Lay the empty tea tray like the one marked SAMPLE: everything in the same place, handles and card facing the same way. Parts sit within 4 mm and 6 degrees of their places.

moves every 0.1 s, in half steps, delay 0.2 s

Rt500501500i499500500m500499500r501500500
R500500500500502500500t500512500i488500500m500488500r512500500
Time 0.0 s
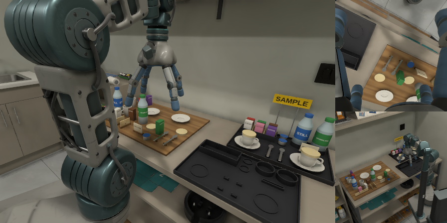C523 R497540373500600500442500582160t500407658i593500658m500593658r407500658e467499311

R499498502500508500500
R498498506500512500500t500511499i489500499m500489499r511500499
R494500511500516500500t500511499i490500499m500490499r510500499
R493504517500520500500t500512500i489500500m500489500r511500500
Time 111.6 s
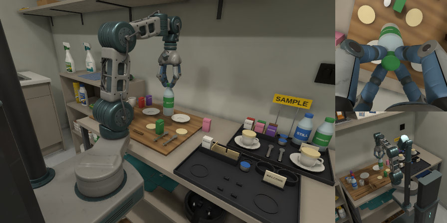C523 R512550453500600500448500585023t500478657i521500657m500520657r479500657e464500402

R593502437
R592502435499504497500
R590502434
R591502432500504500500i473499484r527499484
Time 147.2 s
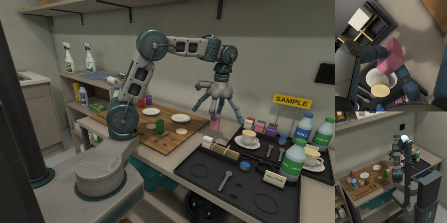C523 R559575416501600501558499581021t500479657i607500651m500519657r391500650e489504398

R501508418
R500524439
R502536461
R502540482
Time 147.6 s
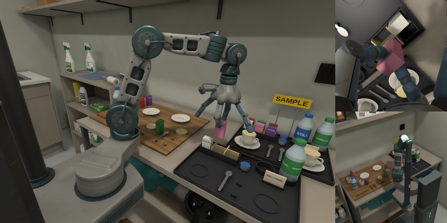C523 R559576398500600500559500581021t500479657i607500651m500519657r392500650e488502393

R499534496
R500520500
hold
hold
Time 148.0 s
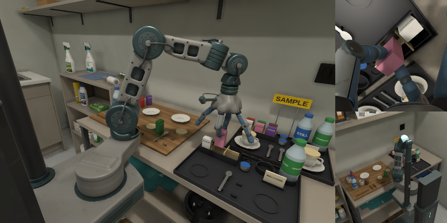C523 R560583396500600500559500581021t500479657i607500651m500519657r392500650e489503393

hold
R499510502497502501500
R499520502
R499530502
R500536500
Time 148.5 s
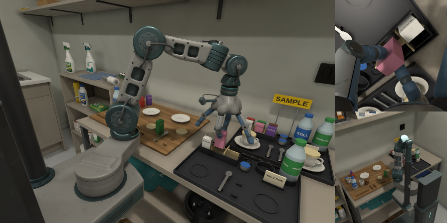C523 R560585396499600499560501580021t500479657i607500651m500519657r392500650e490503393

R500538500
R500536500
R500530500
R500522500
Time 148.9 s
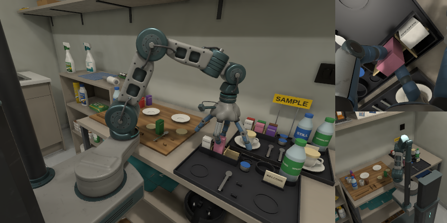C523 R560592396499600499560501580021t500479657i607500651m500519657r392500650e492504393

R500512500
hold
hold
hold
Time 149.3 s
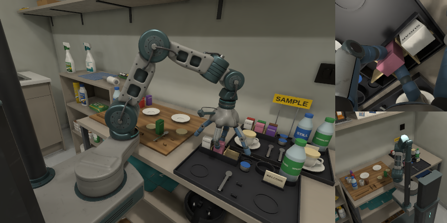C523 R560596396499600499560501580021t500479657i607500651m500519657r392500650e493505393

Rt500502499m500498499
Rt500499500m500499500
Rt500498500m500502500
Rt500496500m500504500
Rt500490500i505500497m500512500r495500497
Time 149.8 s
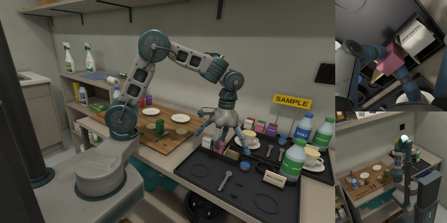C523 R560596396499600499560501580024t500477657i607500651m500520658r392500650e493505393

Rt500484500i511500493m500518500r490500493
Ri512500491r488500491
Rt500493500i511500491r490500492
Ri507500494r493500494
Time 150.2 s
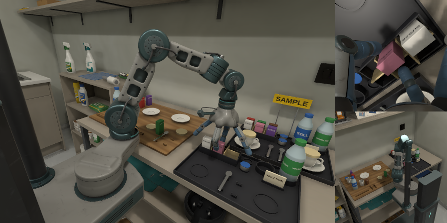C523 R560596396499600499560501580054t500463657i616500645m500535658r384500645e493505393

Ri505500496r495500496
R500492500
R500476500i502500498
R497464501
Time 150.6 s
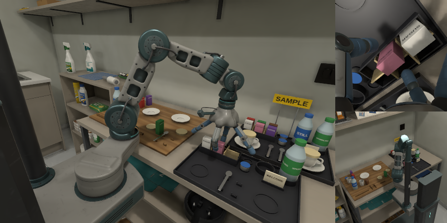C523 R560596396499600499560501580059t500461657i623500639m500539658r376500639e493505393

R494460505
R481464513
R463472524
R444478537
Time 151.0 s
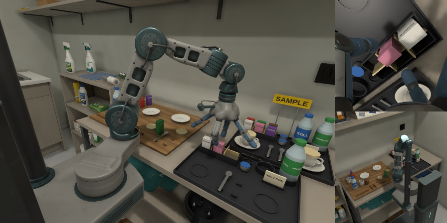C523 R558588397499600499560501580059t500461657i624500638m500539658r376500638e489503394

R428480549
R417482558
R409486561
R409490563502500501500
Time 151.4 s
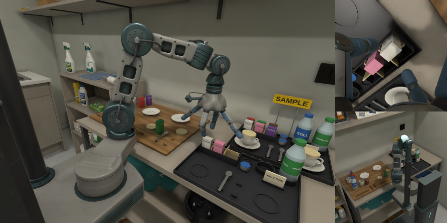C523 R544584407500600499560501580059t500461657i624500638m500539658r376500638e475500396

R409492563
R409492561
R409496563
R409500561
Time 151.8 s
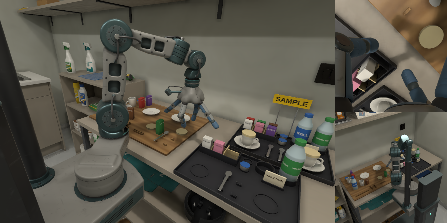C523 R524582420500600499560500580059t500461657i624500638m500539658r376500638e459499396

R409502561
R417504556
R428508549
R446514537
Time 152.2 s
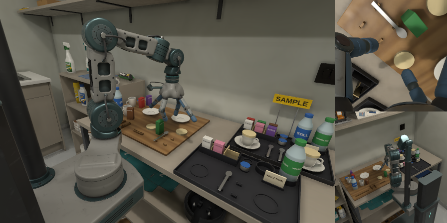C523 R505582433500600499560500580059t500461657i624500638m500539658r376500638e448498394

R464518526
R481514515
R492508506
hold
